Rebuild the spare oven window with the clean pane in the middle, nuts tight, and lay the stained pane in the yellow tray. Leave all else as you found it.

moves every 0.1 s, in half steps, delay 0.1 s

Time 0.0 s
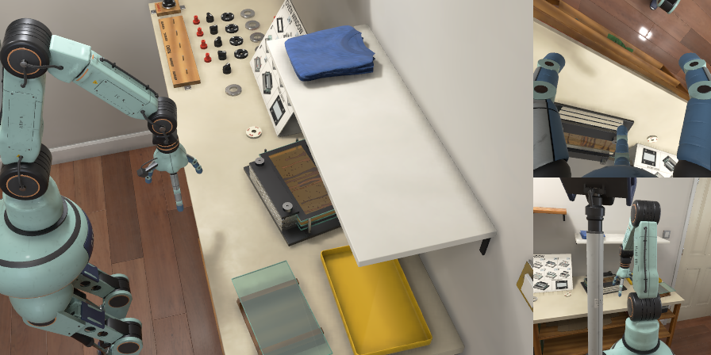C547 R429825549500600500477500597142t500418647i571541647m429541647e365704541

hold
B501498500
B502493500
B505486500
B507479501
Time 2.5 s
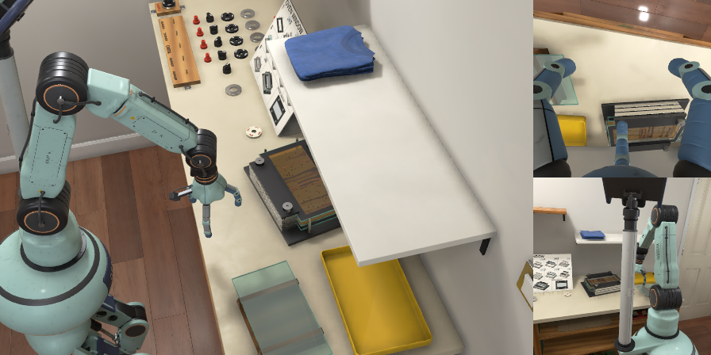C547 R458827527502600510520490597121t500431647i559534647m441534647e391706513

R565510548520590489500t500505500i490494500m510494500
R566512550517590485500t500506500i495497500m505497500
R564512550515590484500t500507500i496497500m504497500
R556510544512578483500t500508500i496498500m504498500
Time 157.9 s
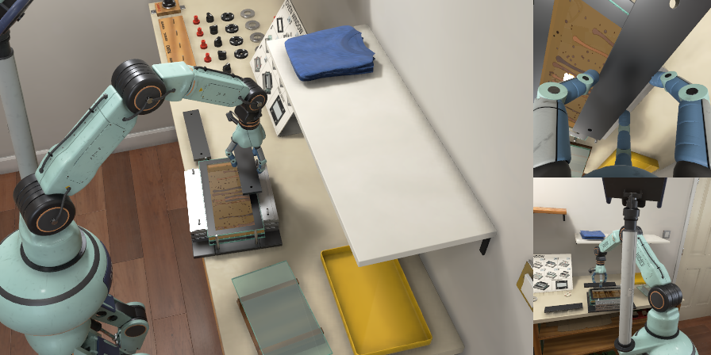C547 R476842590493600499598507518071t500459649i536526648m463526649e419735547

R433496589502496501500
R433496589502496501500
R433496589
R433496587500498500500
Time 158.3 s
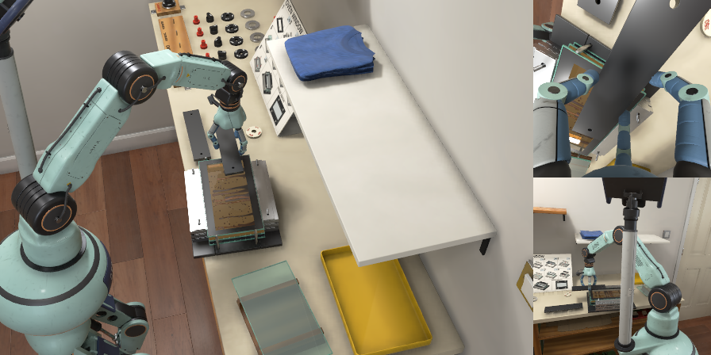C547 R464842606493600499598507520071t500459649i536526648m463526649e413736556

R435496586500496500500
R433496589
R435498586502496501500
R443506576
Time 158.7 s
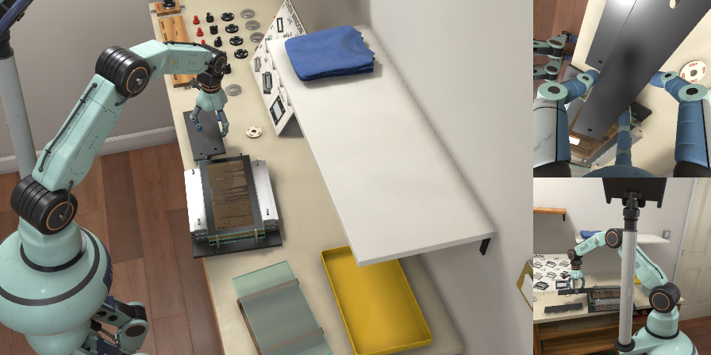C547 R447841628494600498597507522071t500459649i536526648m463526649e407739566

R450514566
R466532547500498500500
R479550530
R491560515
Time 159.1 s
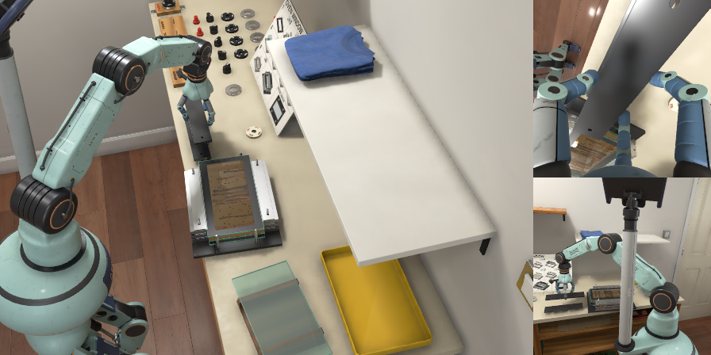C547 R436845642493600498597507524071t500459649i536526648m463526649e403746574

R497562503
R500552500
R500540498
R502526500
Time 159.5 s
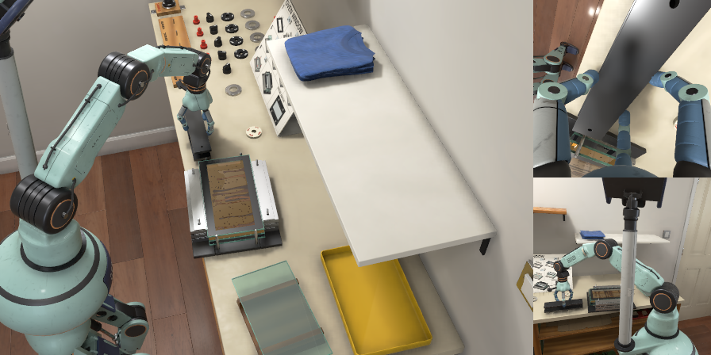C547 R435856644493600498597507524071t500459649i536526648m463526649e404753578

R502514500
R500504500
hold
hold
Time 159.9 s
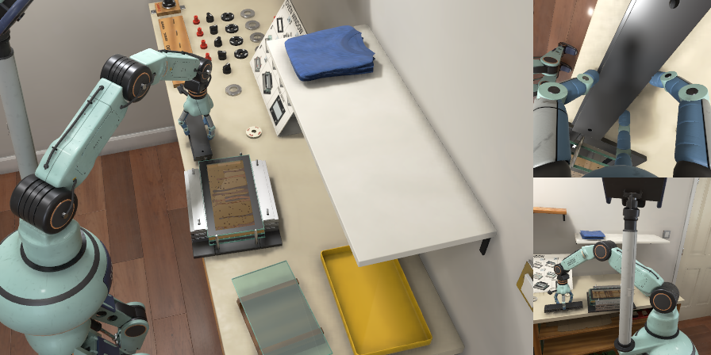C547 R435862644493600498597507524071t500459649i536526648m463526649e404755579

hold
R500500500t500509499i497495500m502495500
Rt500499500i500500501m500500501
Rt500498500i502501500m498501500
Rt500496499i504501499m496502499
Rt500488498i510503499m490503499
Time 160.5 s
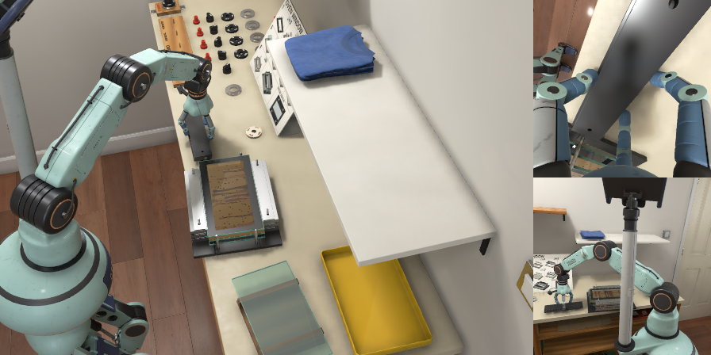C547 R435862644493600498597507524074t500457650i537527649m462527649e404755579

Rt500487497i513503498m487504498
Rt500493498i508501498m493500498
Rt500500499i501498499m501497499
hold
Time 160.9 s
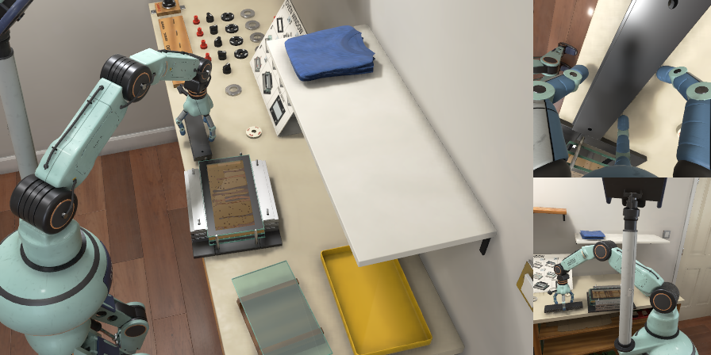C547 R435861644493600498597507524096t500445647i548529647m451530647e404755579

Rt500502500i498498500
hold
Rt500501500i499499500
Ri499499500m501499500
Rm501498499
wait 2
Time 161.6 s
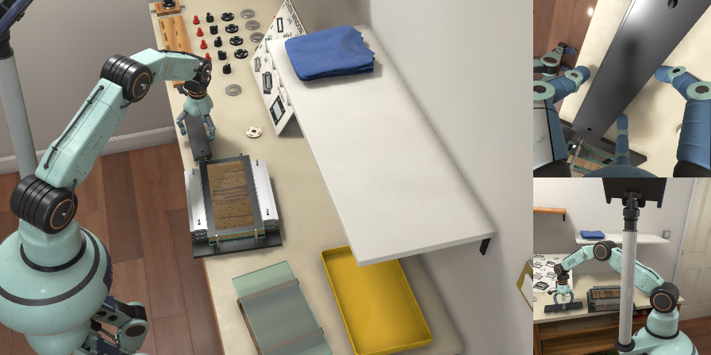C547 R435862644493600498597507524089t500448647i546527647m455527647e404755579

hold
hold
R500484500
R500468500
R500464498
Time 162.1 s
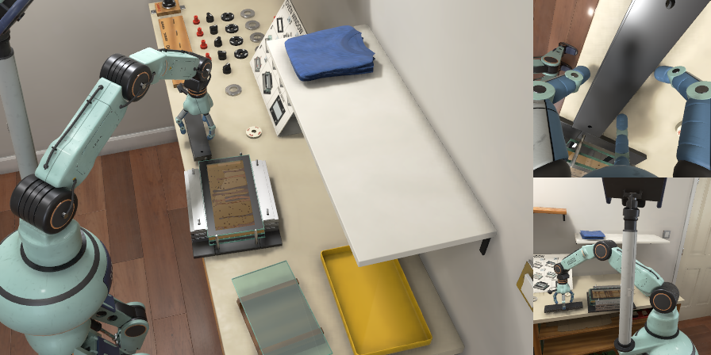C547 R435859644493600498597507524088t500448647i545527647m455525646e404754579

R500470498m500500501
R500484500
Rm500501500
hold
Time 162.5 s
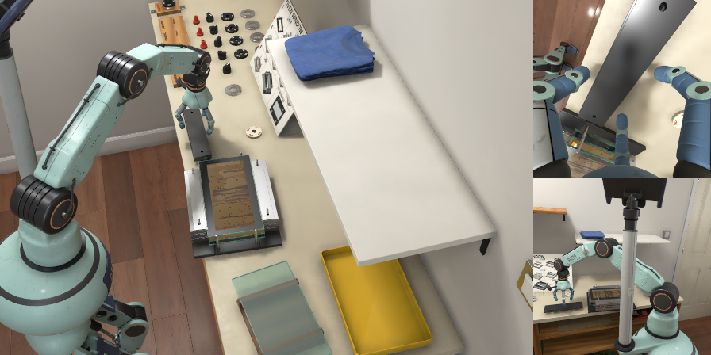C547 R435854644493600498597507524088t500448647i545526647m455526647e403751577

R500500500
Rt500511500i511506500m490506500
Rt500516502i508504501m493504501
Rt500509504i507504501m494503501
Rt500509504i505503501m495502501
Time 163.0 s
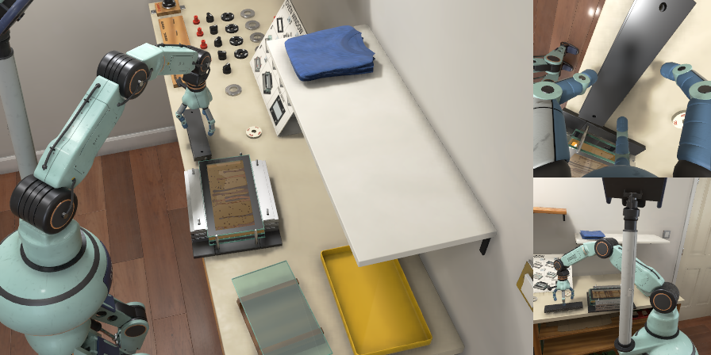C547 R435854644493600498597507524092t500459648i553531647m448530647e403751577

Rt500512502i505503501m495502501
Rt500516500i505503501m495503501
Rt500518498i506503500m495503501
Rt500519496i506503499m495503500
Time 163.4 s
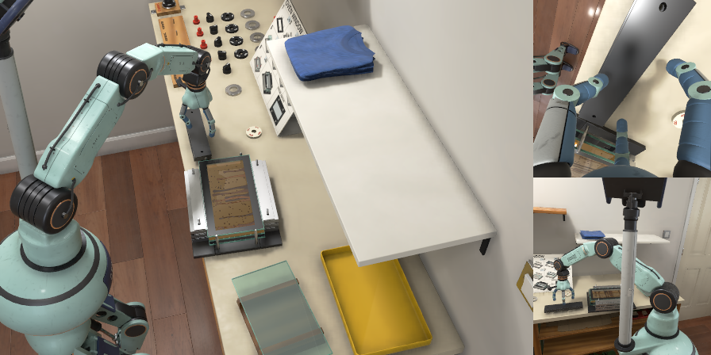C547 R435854644493600498597507524092t500474651i559534649m442533648e403751577

Rt500515496i506504499m494504500
Ri506504499m494504499
Ri505503499m494504499
Ri505503499m494503499
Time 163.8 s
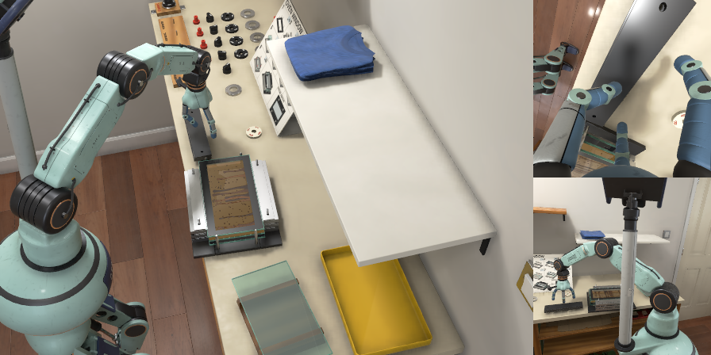C547 R435854644493600498597507524092t500491647i567539647m435538648e403751577

Rm495503499
R500496500
R500472500
R501446496
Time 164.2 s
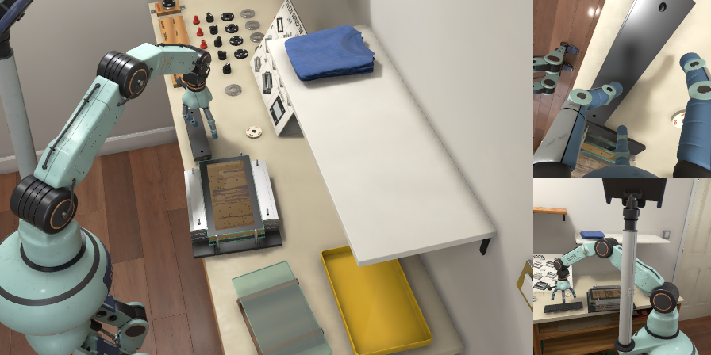C547 R435853644493600498597507524099t500492647i571541647m429541647e403751577

R503436481501494496500
R509444463502488491500
R518460438505480486500
R524478414506472482500
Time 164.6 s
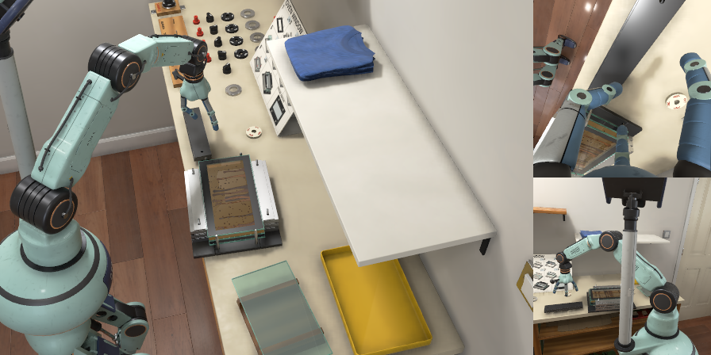C547 R437841638498600500595502530099t500492646i571541647m429541647e401741572

R526490399507466480500
R529496392509464479500
R530498389511462479500
R529500386514462480500
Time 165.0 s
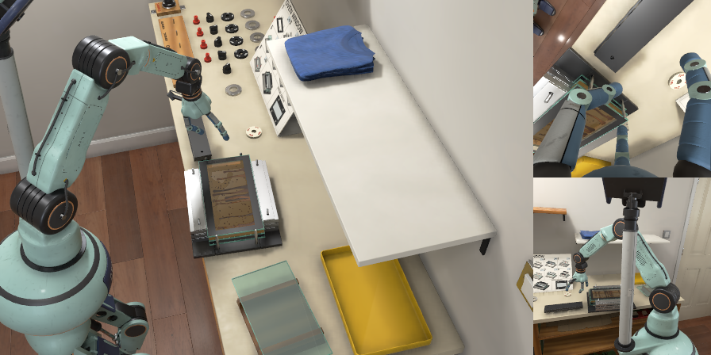C547 R443839616512599509583485553099t500492646i571541647m429541647e399725556

R529500386516464482500
R529500392516466482500
R522500416511472487500
R516500438508480492500
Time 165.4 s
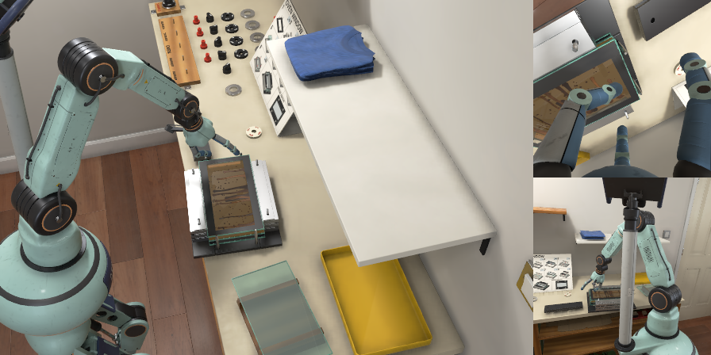C547 R450839593521594525563467570099t500492646i571541647m429541647e397714538

R513502453506484492500
R515500453506484492500
R515500451507482494500
R514502449509482494500
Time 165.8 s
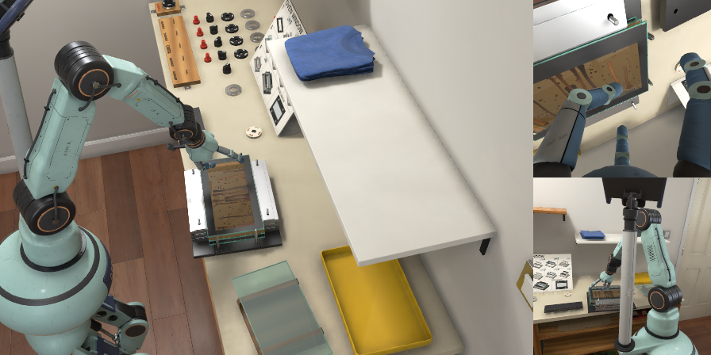C547 R453838582523592533553460575099t500492646i571541647m429541647e397712531

R516502449511482493500
R517500451511484493500
R516500449511482493500
R521500429513476493500
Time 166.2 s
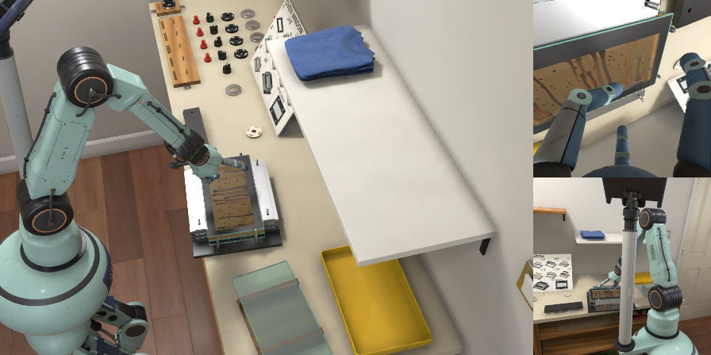C547 R456838571522588543541452577099t500492646i571541647m429541647e399711524

R529502402518468491500
R532502389523464492500
R534502387523462492500
R536502386523462494500
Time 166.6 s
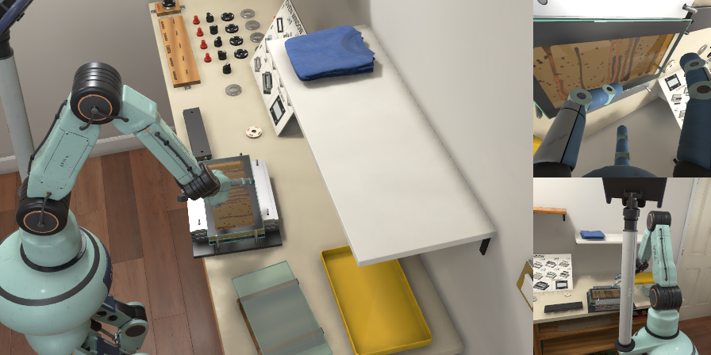C547 R462838551514579560519438576099t500492646i571541647m429541647e406714514

R535502390524462498500
R531506393522464499500
R529510402521468501500
R521522429517474502500
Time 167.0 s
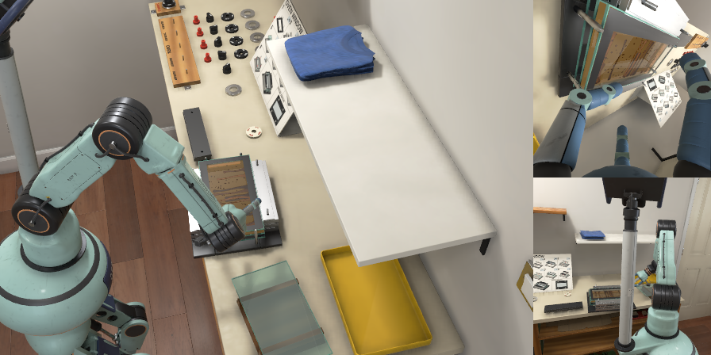C547 R469839527497566575497425566099t500492646i571541647m429541647e420725498

R514534457513482501500
R507544486506490500500
R501550506
R499546515
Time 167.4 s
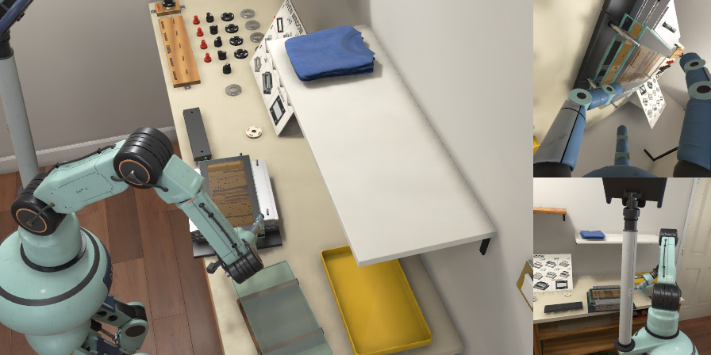C547 R471846520487560579490420559099t500492646i571541647m429541647e430737489

R499534513
R500520506500500500500
hold
hold
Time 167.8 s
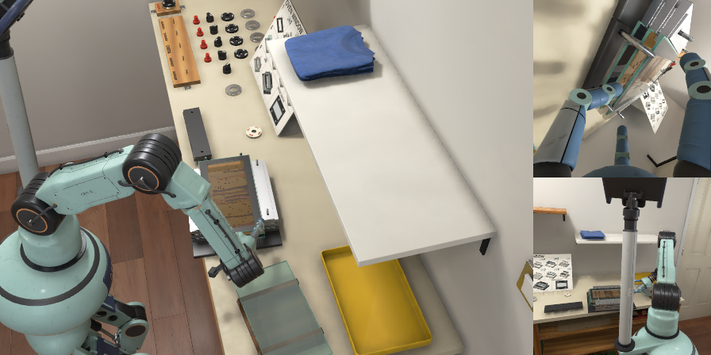C547 R471852522487560579490420559099t500492646i571541647m429541647e434742489

hold
R498506509
R496512517
R495512522
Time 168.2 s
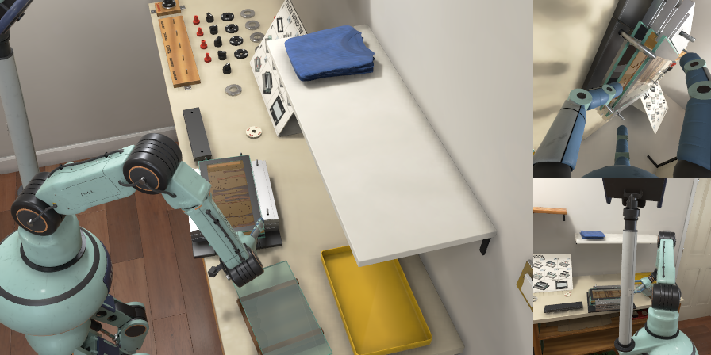C547 R470853523487560579491420559099t500492646i571541647m429541647e434743490

R497508519
R497504519
R497502519
R497500521
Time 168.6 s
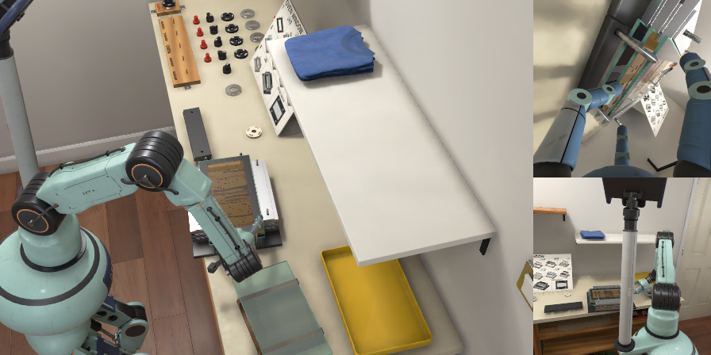C547 R470855527487560579491420559099t500492646i571541647m429541647e435743492

R497498521
R496498526
R494498534t500501500
R493498545t500503500
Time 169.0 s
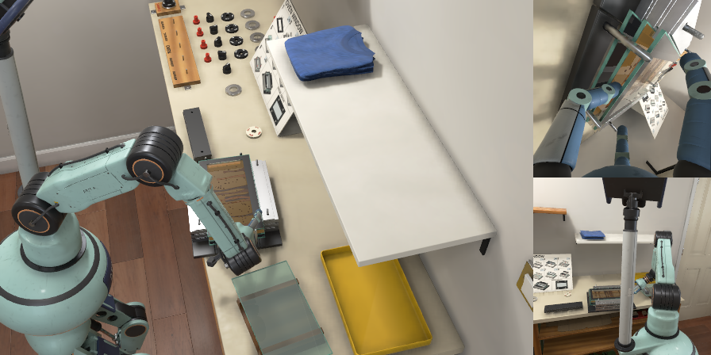C547 R469855533487560579491420559100t500491647i571541647m429541647e435742495

R491494548t500504499
R495486536504500499500t500505498
R498478523508500500500t500505498
R499472511517500502500t500505497
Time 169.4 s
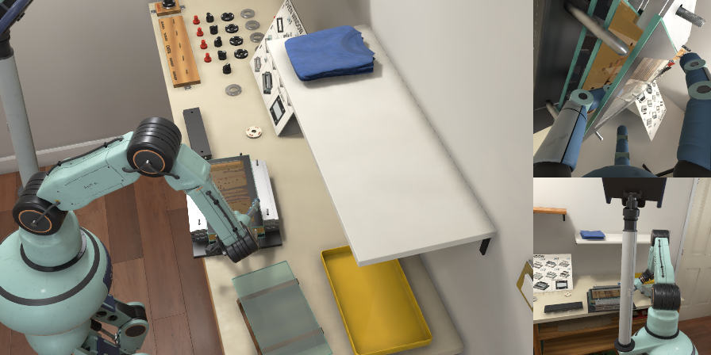C547 R467853541487558580490419558099t500493647i571541647m429541647e434740500

R499468502524500504500t500503498
R500472500528500505500t500502498
R499478502530500505500t500500499
R500486500519500503500t500500499
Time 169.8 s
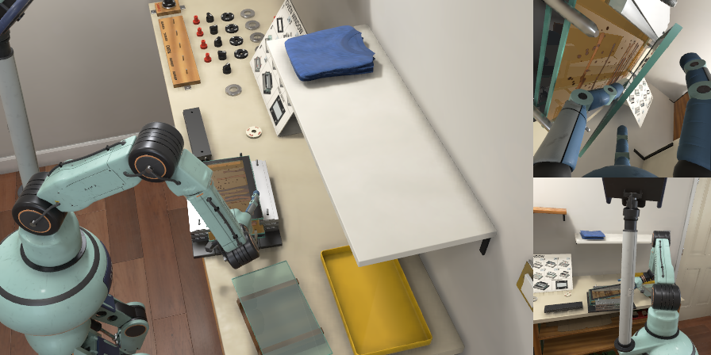C547 R467847543486546588493411545098t500493646i571541647m429541647e435742498

Rt500500499
Rt500502499
R498500500t500505499
Rt500505499i500499499m500500499
Rt500505497i492495502m507495502
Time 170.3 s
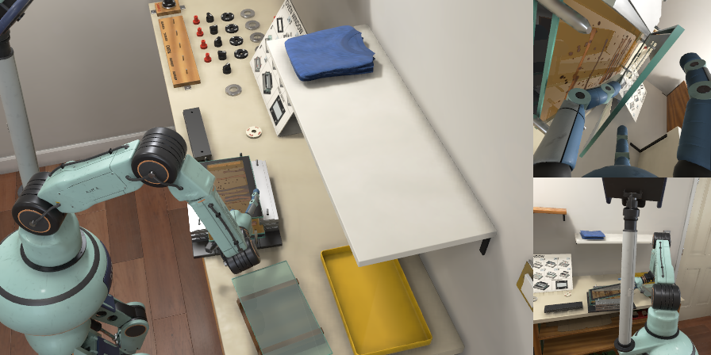C547 R467845543485538591494407537100t500490647i571541647m429541647e437745496

Ri483490506m517490506
Ri483490505m517490505
Rt500503497i483490503m517490503
Rt500502498i483490502m517490502
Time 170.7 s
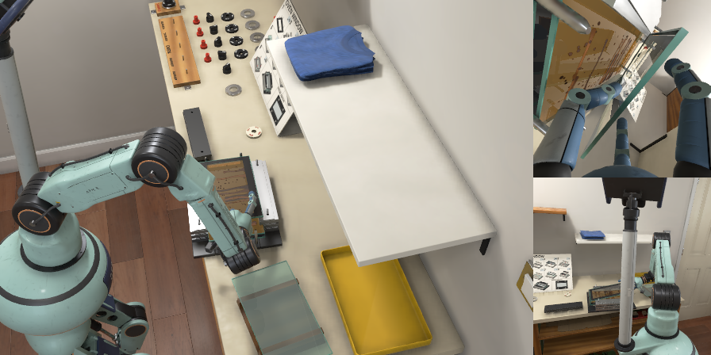C547 R467845543485538591494407537075t500491646i555532651m445532652e437745496

Rt500501499i483490501m517490501
Rt500501500i483490499m517490499
Rt500501501i483490498m517490498
Rt500502501i484491497m517491497
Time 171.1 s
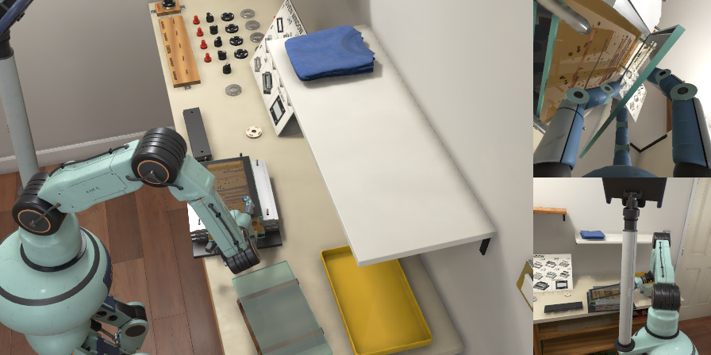C547 R467845543485538591494407537045t500489647i535520652m465520652e437745496

Rt500505500i486492498m514492498
Rt500507499i488493498m513493498
Rt500508496i488494497m512493497
R500500502502500500500t500507495i489494497m511494497
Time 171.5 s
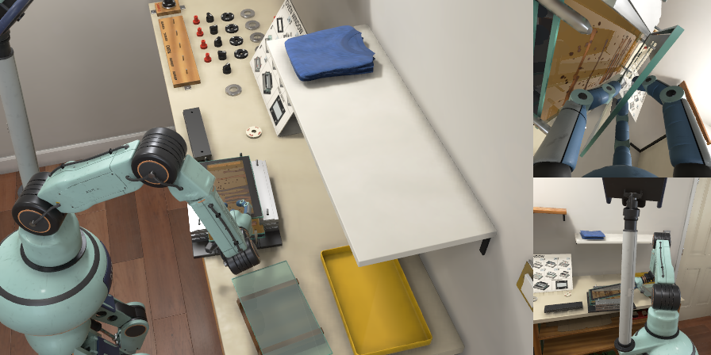C547 R467845543485538591494407537018t500491648i518510649m482510650e437745496

R499494502511500501500t500505493i491495497m508495497
R499488502517500504500t500504493i489493496m511493495
R500486502522500505500t500503495i490492496m511491494
R500486502524500504500t500504497i490491495m511490494
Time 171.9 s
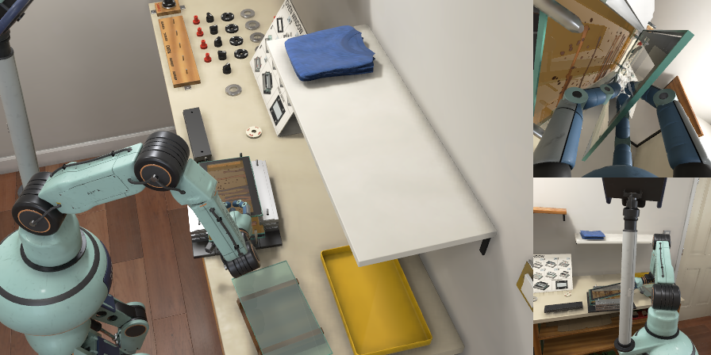C547 R467843543484529594496404529004t500489644i508506647m492506646e438747495

R500486502523500502500t500506500i493492496
R499486502523502502500t500512499i495494496m506494496
R499486502524500504500t500512499i498498498m503497497
R499488504524500504500
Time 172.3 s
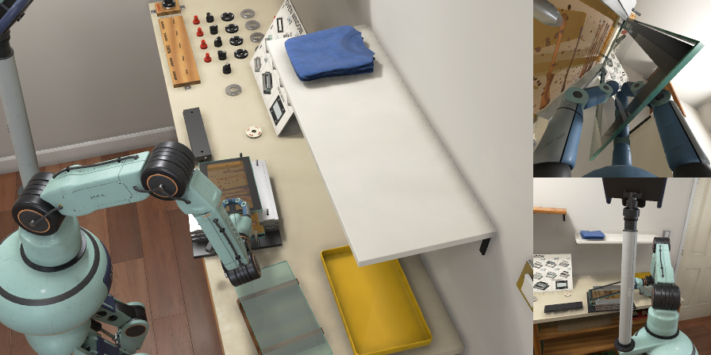C547 R467840544484514598498401514002t500487647i507503647m494503646e441753494

R500488506521500503500
R498486507519500503500t500500498i502499499m497499500
R499476502t500502496i503498499m496499500
R500468498506500500500t500504494i504498499m494498501
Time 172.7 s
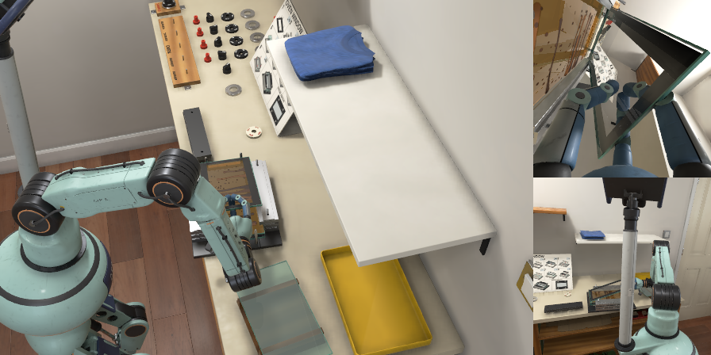C547 R467837544484500599500400500005t500487649i507506646m493506646e443758493

R500460494t500511491i504497500m494497501
R501456487504500501500t500517490i503498501
R502448483t500520492i502498502m499498501
R502442483
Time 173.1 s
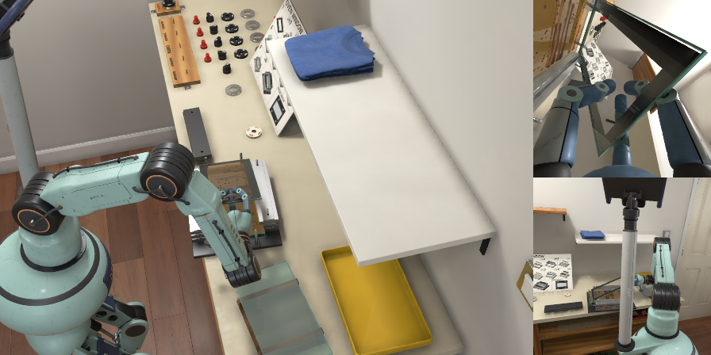C547 R467828543484497599501400498012t500483647i511506647m488505647e440752493

R502438485
R502434485
R500440490
R499452496
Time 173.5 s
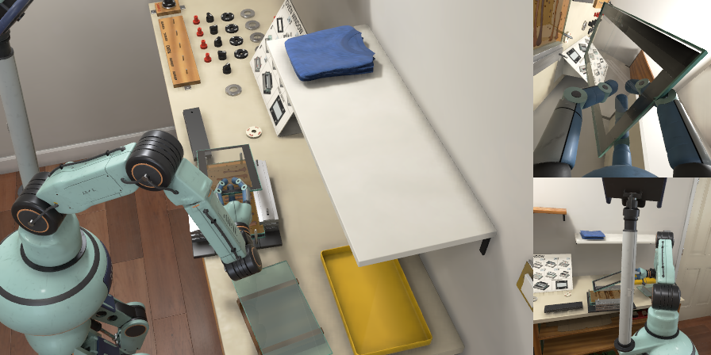C547 R468814539484498599501400498012t500486647i512506648m488506648e435743492

R500470500
R500482500
hold
hold
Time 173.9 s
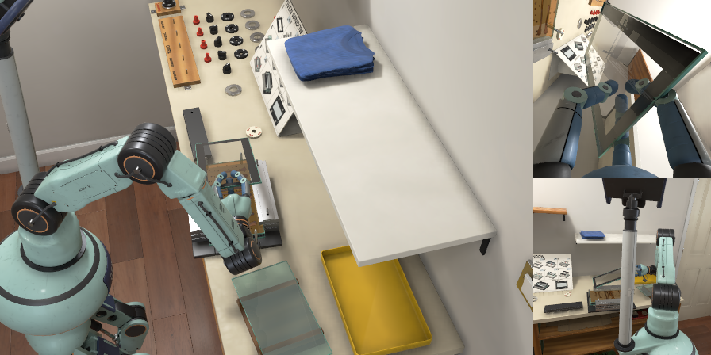C547 R468809539484498599501400498012t500486647i512506648m488506648e432738493

hold
R490470484504510501500
R480440468506518500500
R472420455504524499500
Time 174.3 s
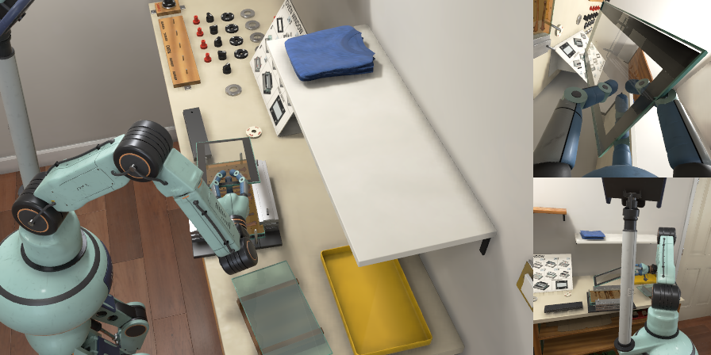C547 R467804537489497599501400497012t500486647i512506648m488506648e430736492

R471414450504528499500
R471412450504528501500
R470410452504528501500
R470406452504528499500
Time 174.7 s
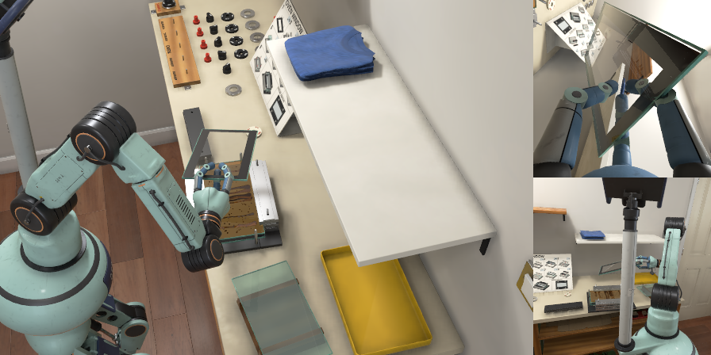C547 R461786526510497599500400497012t500486647i512506648m488506648e413720490

R471406451506528499500
R476408452508530498500
R480406453508532498500
R485404454510532498500
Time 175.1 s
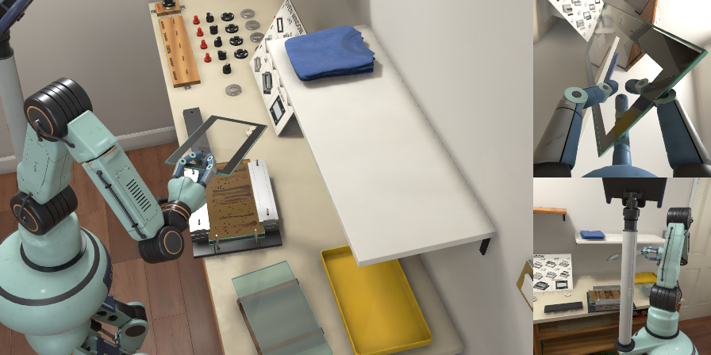C547 R456766515533495594499400496012t500486647i512506648m488506648e392707494

R487404456512534497500
R492408459511534495500
R500414459509534494500
R519428460507532494500
